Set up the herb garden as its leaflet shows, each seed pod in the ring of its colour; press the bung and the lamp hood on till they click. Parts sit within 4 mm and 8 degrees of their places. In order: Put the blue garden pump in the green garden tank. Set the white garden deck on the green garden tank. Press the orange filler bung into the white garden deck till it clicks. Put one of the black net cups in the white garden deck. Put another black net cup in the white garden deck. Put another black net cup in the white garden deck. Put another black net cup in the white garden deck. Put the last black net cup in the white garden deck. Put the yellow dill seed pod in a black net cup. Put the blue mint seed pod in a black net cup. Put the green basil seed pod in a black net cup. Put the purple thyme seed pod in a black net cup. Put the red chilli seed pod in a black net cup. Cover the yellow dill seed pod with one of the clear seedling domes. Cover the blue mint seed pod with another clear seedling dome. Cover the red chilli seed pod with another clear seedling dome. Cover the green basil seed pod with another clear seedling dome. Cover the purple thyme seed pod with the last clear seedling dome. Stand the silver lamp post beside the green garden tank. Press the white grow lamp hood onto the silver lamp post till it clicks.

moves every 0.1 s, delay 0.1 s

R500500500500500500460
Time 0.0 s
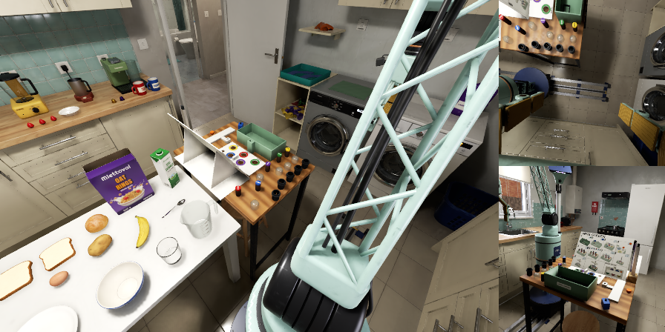C544 R626601417500600500572500569176e569457332

R496499503500500500460
R489499508500500500460
R477498516500500500460
R466497525500500500460
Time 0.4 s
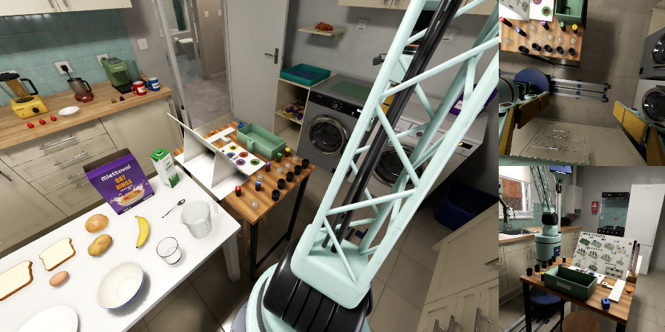C544 R623601419500600500572500569149e568457333

R456496533500500500460
R447496538500500500460
R442495541500500501460
R440495542501500501460
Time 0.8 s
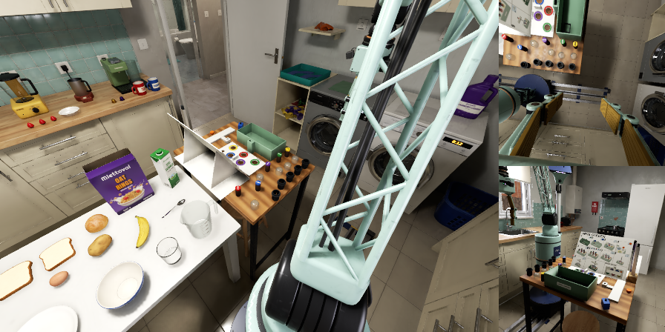C544 R603599434501600499572500569091e560458339

R441495543501500501472
R440495543
R441495543
R441496543
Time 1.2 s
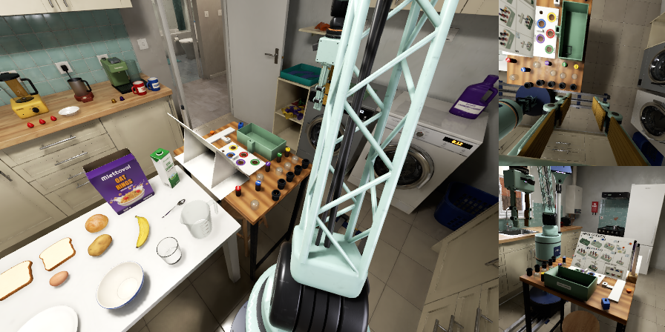C544 R578596452502600499572499569056e550461349

R440495543
R441495543
R441495543
R441496544
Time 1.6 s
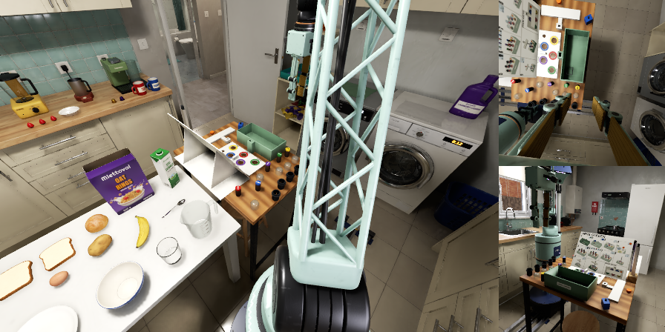C544 R553594471502600498572500569056e540466361

R441496543
R441495543
R442495542
R443496542
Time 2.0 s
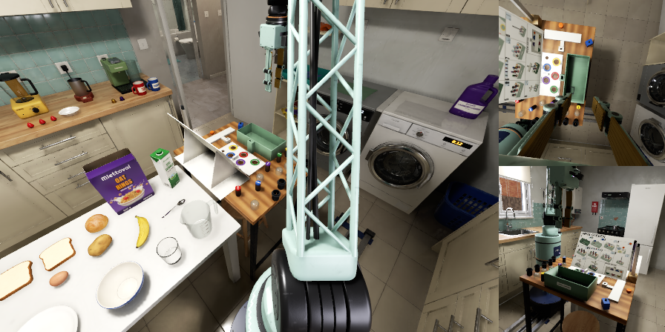C544 R527591489502600498572500569056e529476374

R448497538
R455498534
R463498528
R471498523
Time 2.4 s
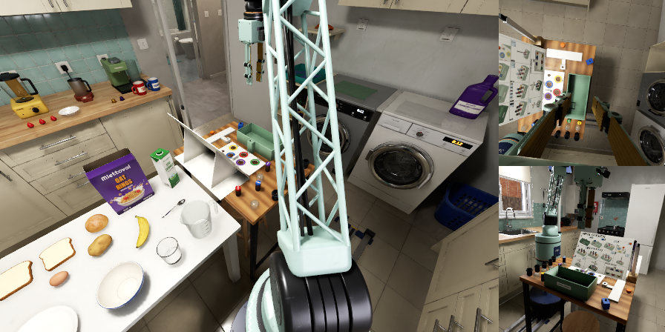C544 R506590505502600498572500569056e518488388

R480499516
R489499510
R495500505
R498500502
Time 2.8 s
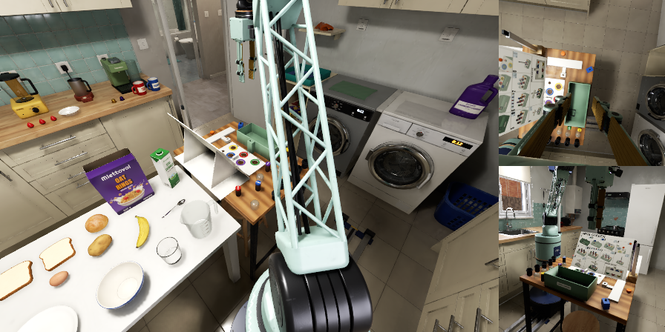C544 R498589511501600499572500569056e513495394

hold
hold
hold
R499501501500499501500
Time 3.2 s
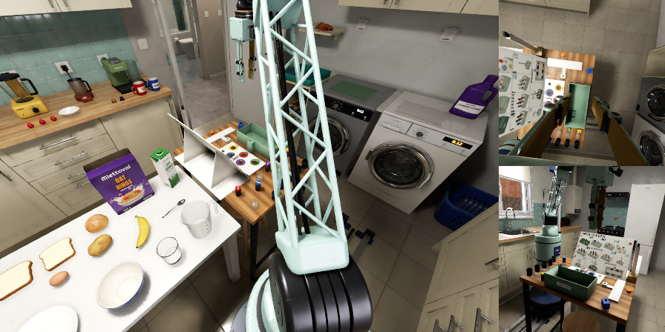C544 R498589511500600500572500569056e513495394

R498506506500496501500
R495514512500492500500
R491527521500486500500
R488538527500481500500
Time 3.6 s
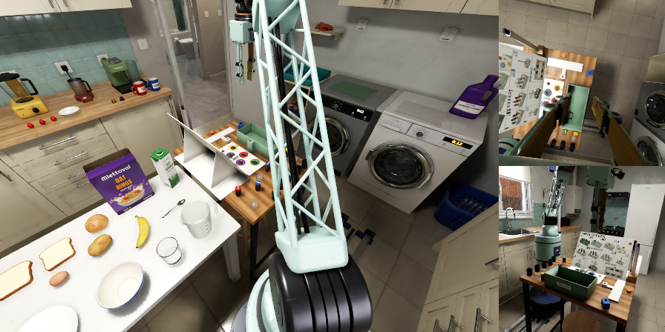C544 R497593514500600500566500575056e512498397

R487551532501478500500
R486560532501478500500
R487566530501480500500
R489570526502482500500
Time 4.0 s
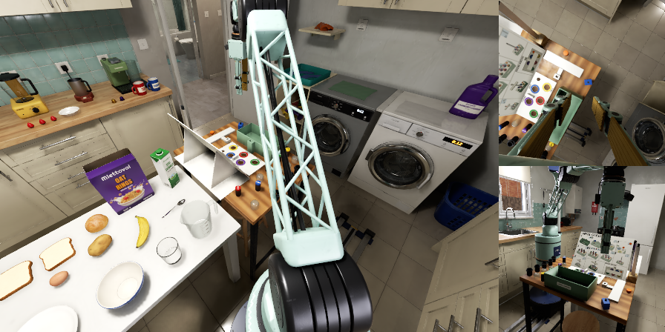C544 R491615527500600498539501592056e509517410

R492570520502486501500
R494567515502491501500
R497562510503495500500
R498554504503497500500
